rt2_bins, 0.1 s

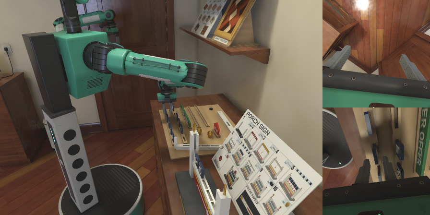R 428 -254 90, 0 0 -100, 82 -58 0, 28. L 477 376 434, 0 0 -100, 0 100 0, 110. Base. Camera -369 -1130 705, 58 68 -44, 74 -67 -5

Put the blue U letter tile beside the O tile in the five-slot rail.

0 128 128 121 128 128 128 190 128 128 128 128 128 128 0 128 128 128
